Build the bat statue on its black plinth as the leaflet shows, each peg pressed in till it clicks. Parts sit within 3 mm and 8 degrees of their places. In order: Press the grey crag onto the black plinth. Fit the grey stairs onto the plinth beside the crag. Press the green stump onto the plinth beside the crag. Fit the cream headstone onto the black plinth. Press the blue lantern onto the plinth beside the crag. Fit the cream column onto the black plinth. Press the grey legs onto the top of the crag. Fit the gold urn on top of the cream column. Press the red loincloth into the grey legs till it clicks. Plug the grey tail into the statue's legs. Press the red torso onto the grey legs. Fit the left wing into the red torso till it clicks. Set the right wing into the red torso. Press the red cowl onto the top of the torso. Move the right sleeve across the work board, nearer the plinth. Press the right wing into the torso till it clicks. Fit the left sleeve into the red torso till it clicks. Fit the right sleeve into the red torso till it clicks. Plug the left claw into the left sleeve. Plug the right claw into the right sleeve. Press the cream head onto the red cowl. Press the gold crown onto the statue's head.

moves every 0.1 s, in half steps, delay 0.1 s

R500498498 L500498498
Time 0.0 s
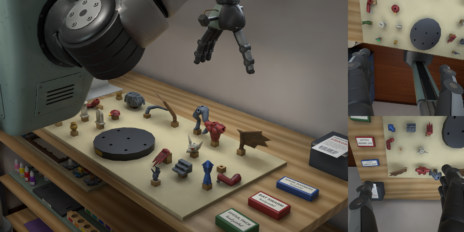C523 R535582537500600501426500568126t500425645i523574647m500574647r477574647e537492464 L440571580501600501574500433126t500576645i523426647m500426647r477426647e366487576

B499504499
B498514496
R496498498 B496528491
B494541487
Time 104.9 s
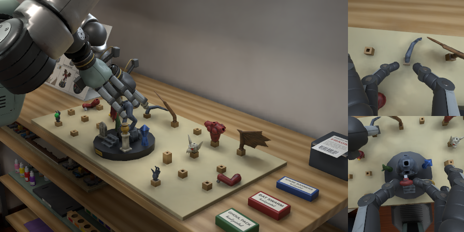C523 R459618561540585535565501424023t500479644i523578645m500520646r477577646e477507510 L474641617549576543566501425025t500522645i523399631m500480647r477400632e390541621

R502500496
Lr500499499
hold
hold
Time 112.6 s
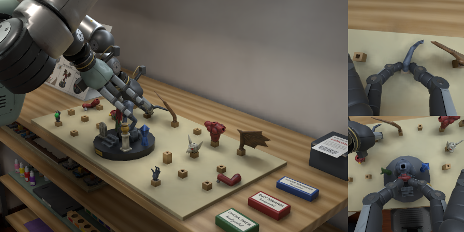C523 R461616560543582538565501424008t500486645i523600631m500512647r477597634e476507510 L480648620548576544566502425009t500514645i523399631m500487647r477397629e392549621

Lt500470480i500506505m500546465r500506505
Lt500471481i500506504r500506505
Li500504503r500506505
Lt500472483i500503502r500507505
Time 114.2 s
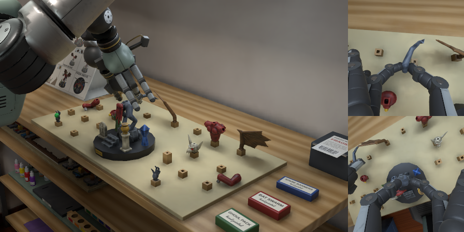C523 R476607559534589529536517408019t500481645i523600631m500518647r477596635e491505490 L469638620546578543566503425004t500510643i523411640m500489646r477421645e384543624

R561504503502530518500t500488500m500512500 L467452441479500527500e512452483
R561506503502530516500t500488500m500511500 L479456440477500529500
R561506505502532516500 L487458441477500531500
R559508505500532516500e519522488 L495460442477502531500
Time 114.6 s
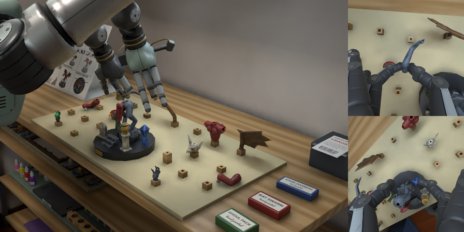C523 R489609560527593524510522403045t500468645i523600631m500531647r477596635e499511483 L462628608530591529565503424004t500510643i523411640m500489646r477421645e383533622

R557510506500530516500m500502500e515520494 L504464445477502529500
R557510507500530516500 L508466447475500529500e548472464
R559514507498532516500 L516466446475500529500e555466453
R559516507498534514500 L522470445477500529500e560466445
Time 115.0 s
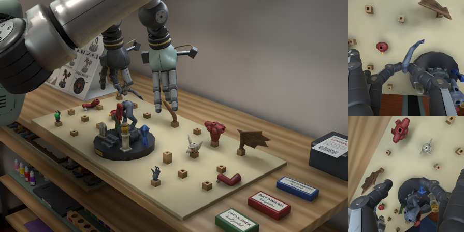C523 R502611561519597518484521403051t500465645i523600631m500534647r477596635e502516481 L462621596509599513564504423004t500510643i523411640m500489646r477421645e391527616

R559516505497534512500 L528472448477502529500e567474438
R557518507495532513500 L535474452477502527500e575488433
R557520507495532513500 L541480453477500525500e580494422
R557524509495532513500 L545488457478500523500e583504414
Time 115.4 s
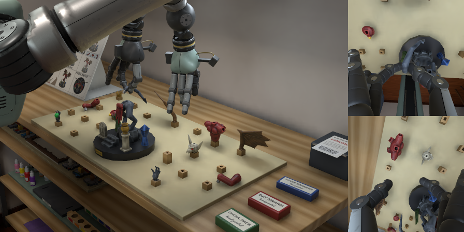C523 R516615563512599511459515410052t500465645i523600631m500534647r477596635e504521484 L469616584488599496563504422004t500510643i523411640m500489646r477421645e405521603

R557528507495532511500 L546498460486502516500e574520423
R555532508495534511500 L538508463493502507500
R545534507493530509500 L517516474498500502500
R537536508493528507500 L498518482
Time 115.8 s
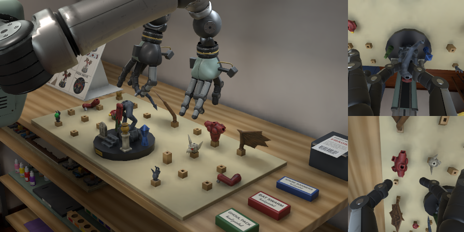C523 R529622564504600505436506423052t500465645i523600631m500534647r477596635e504529491 L478616576478597487562503422004t500510643i523411640m500489646r477421645e419523588

R521534508494522505500 L491510491
R510530503496516504500 L494502497
R504516500
R500504496500504500500
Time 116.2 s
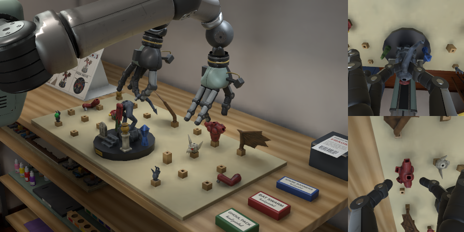C523 R533630566500600500426500433052t500465645i523600631m500534647r477596635e503537499 L478618574478597487562504422004t500510643i523411640m500489646r477421645e420525587

hold
hold
hold
hold
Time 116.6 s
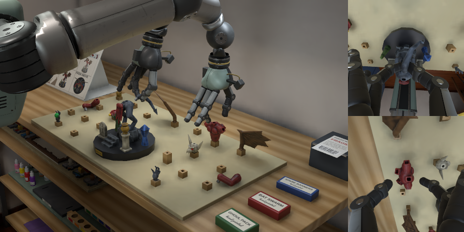C523 R533630565500600500425500434052t500465645i523600631m500534647r477596635e503537499 L478618574478597487562504422004t500510643i523411640m500489646r477421645e420525587

R496498500 L494500501
R494496503 L492500503
hold
Lt500473484i500501500m500545465r500501500
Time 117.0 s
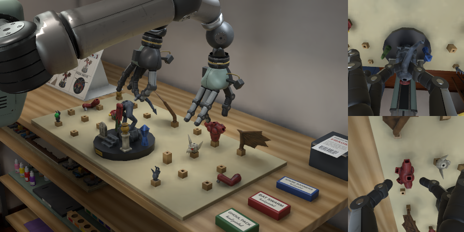C523 R533630566500600500425500434052t500465645i523600631m500534647r477596635e503537500 L477618575478597487562504422004t500510643i523411640m500489646r477421645e420525588

hold
hold
L494500497504498498500i500504502
L491502495507496495500i500506503
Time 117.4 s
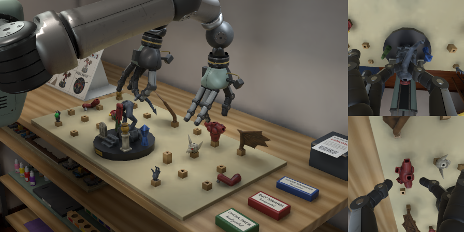C523 R533630566500600500425500434052t500465645i523600631m500534647r477596635e503537500 L477618575478597487562504422004t500511643i523412640m500489646r477423645e420525588

R496498498 L491502495
L491502495502498498500i500505503
L493504495i500505502
L494504497
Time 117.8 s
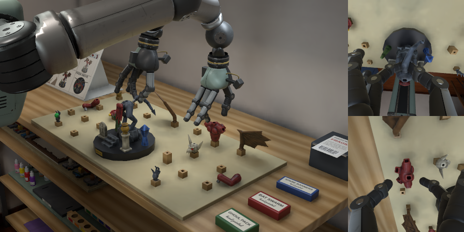C523 R533630566500600500425500434052t500465645i523600631m500534647r477596635e503537500 L476619574481598490564505423004t500511643i523419644m500489646r477422645e418524590

L494502497
L496500496
L496500496
hold
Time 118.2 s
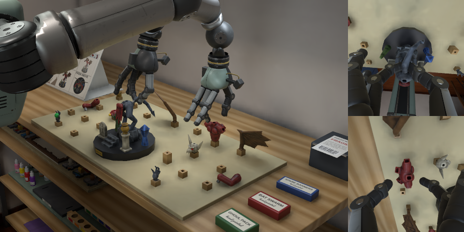C523 R533630566500600500425500434052t500465645i523600631m500534647r477596635e503537500 L476620573481598490564505423004t500511643i523422645m500489646r477422645e418525591

hold
hold
L494500499
L491504495
L491504495
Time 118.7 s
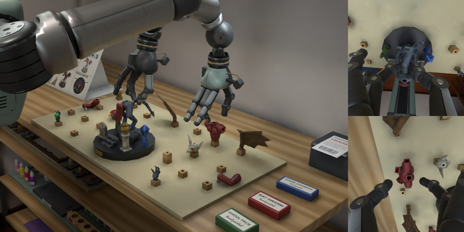C523 R533630566500600500425500434052t500465645i523600631m500534647r477596635e503537500 L475620573481598490564505423004t500511643i523422645m500489646r477422645e418525591

L493502495
L496500498
Lt500479489m500537476
L496498498t500493497m500514494
Lt500501500m500500501
Lm500499500
hold
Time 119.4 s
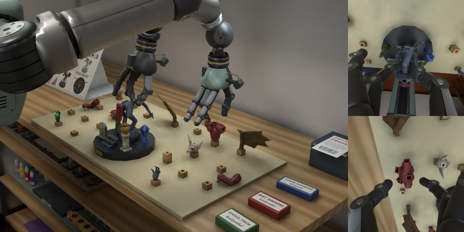C523 R533630566500600500425500434052t500465645i523600631m500534647r477596635e503537500 L475621572481598490564505423008t500512644i523422645m500487647r477422645e417525592

Lt500501500m500500499
Lt500503500i500498499m500498499r500498499
Lt500504500m500498499
L498498500
Li500494497m500499500r500494497
L498498500t500502501i500486492m500499501r500488494
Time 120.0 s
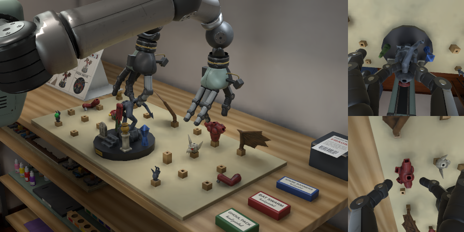C523 R533630566500600500425500434052t500465645i523600631m500534647r477596635e503537500 L475621572481598490564505423014t500516644i523421644m500484646r477421644e417525592

L500490502i500484490r500482490
L503482506t500501501i500482488m500500501r500481487
L507478511t500496500m500504500
L510478515t500496500m500505500
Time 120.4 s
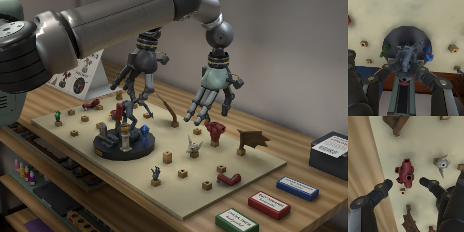C523 R533630566500600500425500434052t500465645i523600631m500534647r477596635e503537500 L475619573481598490564505423016t500518645i523404635m500483647r477403634e417524591

L510486515t500496500m500506500
L508494513t500496500m500505500
Lt500496501m500505500
Lt500496501m500506500
